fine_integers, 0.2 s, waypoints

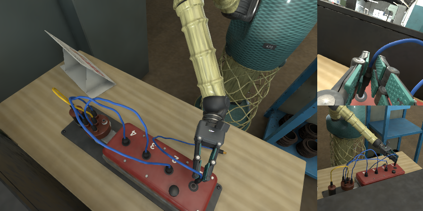R 963 -202 1074, 99 3 -14, 3 -100 0, 15. Camera 1124 -274 1566, -55 -20 -81, -35 94 1
96327,-20184,107419,-23585,-391,-20414,1547

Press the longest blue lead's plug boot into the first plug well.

97424,-20087,107059,-23564,-454,-20452,952
